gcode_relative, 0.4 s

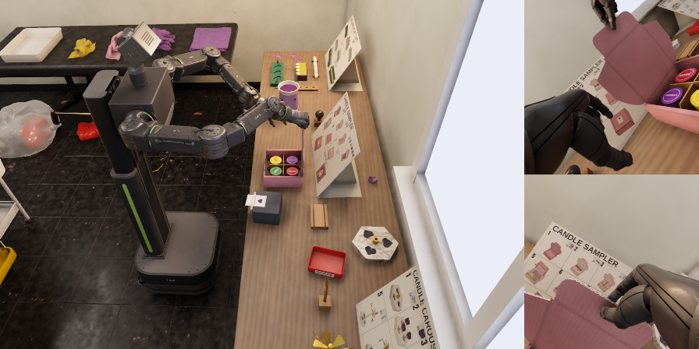R 691 11 277, 24 26 -94, 97 1 25, 0, tips 13 31 104, 14 42 105, 5 37 54, -8 34 49, -17 34 44. L 582 199 140, 42 -15 -89, -82 35 -45, 37, tips 12 -5 105, 13 -73 106, 5 -36 62, -8 -33 56, -18 -33 50. Base. Camera 641 -1323 1316, -7 71 -70, 100 6 -4

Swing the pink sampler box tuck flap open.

T1 G91 G1 X-10.6 Y0.4 Z-3.3 A0.4 B-15.2 C-0.3 S0.0
T2 G91 G1 X0.0 Y0.0 Z0.0 A0.0 B0.0 C0.0 S37.3
